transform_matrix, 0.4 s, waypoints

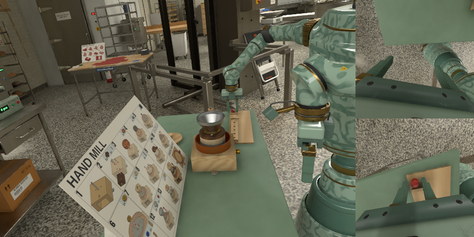R 372 -460 24, 0 0 -100, -98 19 0, 34. L 335 331 219, 0 0 -100, -39 -92 0, 108. Base. Camera 582 825 598, 8 -91 -41, -99 -2 -14
right matrix: -0.189 -0.982 0.001 0.372 -0.982 0.189 0.002 -0.460 -0.003 -0.001 -1.000 0.024; gripper: 0.034
left matrix: 0.922 -0.388 0.000 0.335 -0.388 -0.922 0.005 0.331 -0.002 -0.004 -1.000 0.219; gripper: 0.108
base: 0.000 0.000 0.000

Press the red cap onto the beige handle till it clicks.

right matrix: -0.193 -0.981 0.002 0.372 -0.981 0.193 0.003 -0.460 -0.003 -0.002 -1.000 0.024; gripper: 0.009
left matrix: 0.922 -0.388 -0.001 0.335 -0.388 -0.922 0.004 0.331 -0.002 -0.004 -1.000 0.220
